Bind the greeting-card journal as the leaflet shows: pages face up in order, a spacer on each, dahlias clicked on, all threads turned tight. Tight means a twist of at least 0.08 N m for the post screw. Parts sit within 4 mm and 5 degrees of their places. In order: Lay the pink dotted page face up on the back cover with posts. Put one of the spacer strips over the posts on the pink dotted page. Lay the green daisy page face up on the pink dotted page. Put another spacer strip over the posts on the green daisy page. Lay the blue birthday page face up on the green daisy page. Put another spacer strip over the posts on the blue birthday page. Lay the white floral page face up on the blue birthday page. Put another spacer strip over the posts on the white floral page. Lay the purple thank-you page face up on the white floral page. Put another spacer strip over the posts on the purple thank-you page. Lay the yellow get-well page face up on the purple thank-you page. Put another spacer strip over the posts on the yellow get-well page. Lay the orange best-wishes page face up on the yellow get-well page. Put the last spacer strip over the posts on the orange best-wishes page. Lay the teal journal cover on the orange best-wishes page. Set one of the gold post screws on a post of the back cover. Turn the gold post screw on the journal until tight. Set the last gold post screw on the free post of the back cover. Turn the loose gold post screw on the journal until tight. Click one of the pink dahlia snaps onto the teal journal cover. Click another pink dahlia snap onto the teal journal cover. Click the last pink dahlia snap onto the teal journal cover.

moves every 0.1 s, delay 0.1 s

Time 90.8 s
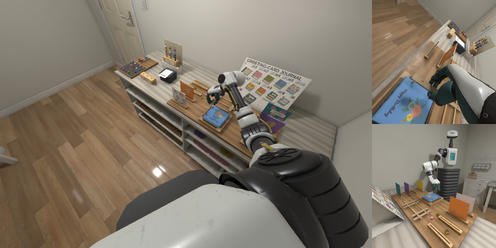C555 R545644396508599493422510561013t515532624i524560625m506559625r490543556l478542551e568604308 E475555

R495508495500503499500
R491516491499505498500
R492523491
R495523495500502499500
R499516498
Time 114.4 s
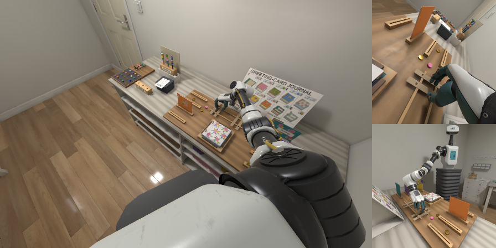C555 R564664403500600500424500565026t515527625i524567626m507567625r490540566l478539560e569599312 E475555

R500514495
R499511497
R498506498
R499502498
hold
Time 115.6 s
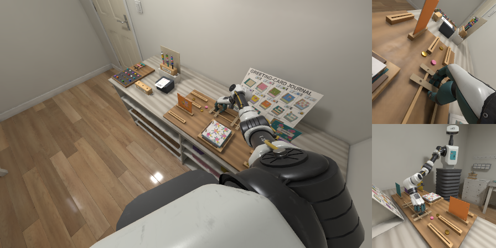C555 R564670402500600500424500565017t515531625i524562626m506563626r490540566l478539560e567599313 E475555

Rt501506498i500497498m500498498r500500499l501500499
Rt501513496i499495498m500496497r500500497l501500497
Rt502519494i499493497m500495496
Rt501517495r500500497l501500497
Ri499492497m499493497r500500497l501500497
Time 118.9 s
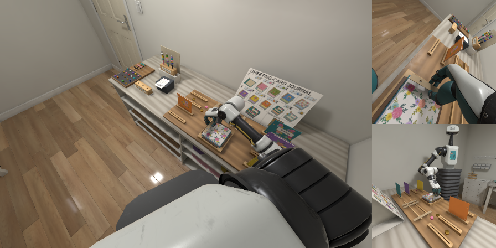C555 R540654360509599492425512565013t515533624i524561626m506561625r490542556l478542551e589608278 E475555

hold
R499499500
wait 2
R499500500500501500500
R498502500500502500500
R498503500500502500500
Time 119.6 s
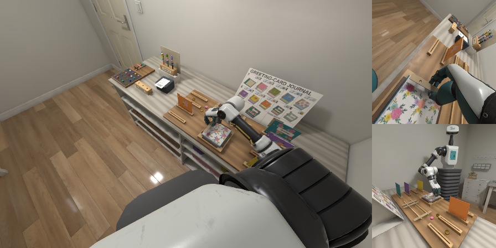C555 R540654361509599492425512565013t515533624i524561626m506561625r490542556l478542551e589608278 E475555

R498503500
R499503500
R499504500
R499503500
hold
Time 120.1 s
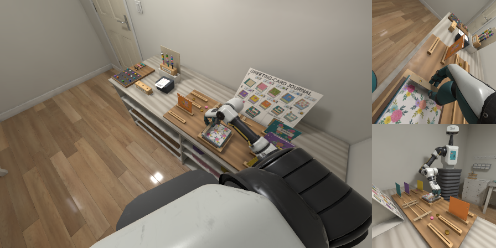C555 R539657361509599492426512566013t515533624i524561626m506561625r490542556l478542551e587610278 E475555

hold
R499499499
hold
R498500499t501514496i499491497r500501500
R498501500
R498502500
R499503500
hold
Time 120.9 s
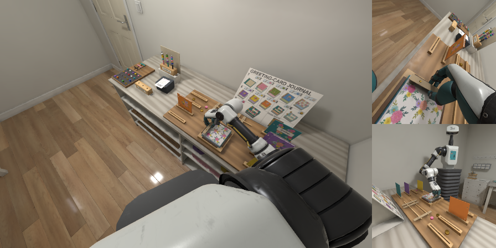C555 R539658361509599492426512566013t514532624i524560625m506561625r490543556l478542550e586611277 E475555

hold
hold
R498498499499500499500
R497498499
R498498501
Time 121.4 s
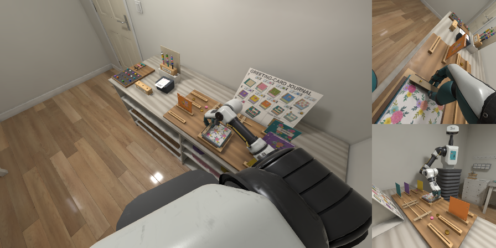C555 R539658361510599491426513566013t514532624i524560625m506561625r490543556l478542550e585611277 E475555

R500499502t502516495m500494498
R501502501
R500505499
R499505498
hold
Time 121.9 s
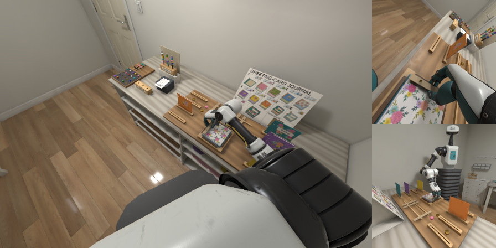C555 R539660361510599491426513566013t515532624i524560625m506561625r490543556l478542550e584612277 E475555

hold
hold
Rt501512497i498493498m500495498
Rt500504499i499498499m500498499
Rt500499500i500501500m500501500
Rt500497500i501503500m500503500
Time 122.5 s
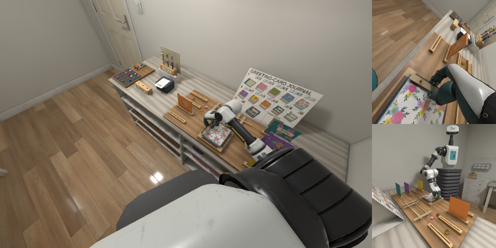C555 R539660361510599491426513566014t515532624i524560626m506561625r490543556l478542550e584612277 E475555

Rt500495500i501505500m500505500
Rt500494500i500507500m500506500r500500503l500498504
Rt500497500i499505500m500504500r500499504l500499503
Ri499502500r500498507l501498506
Rt501501500l501499503
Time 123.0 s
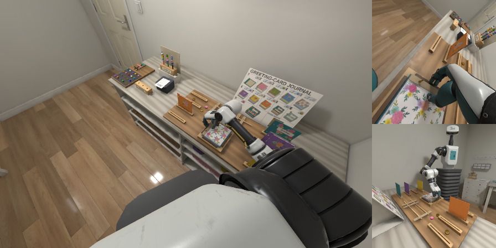C555 R539660361510599491426513566027t514525625i524568626m506568625r490542559l478540553e584612277 E475555

Rr500500503
R499496500r500500502l500500502
R499486500r500500502
R498474500500501501500
R493464504501503503500r500499501l500500502
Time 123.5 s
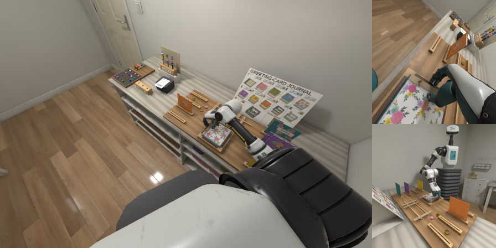C555 R539659361510599491426513566027t515526624i524568626m506568625r490541564l478539558e585612277 E475555

R486460510501507507500r500499501
R474457520501512514500
R465456528501517520500
R458456534500520525500
R457459534500520527500
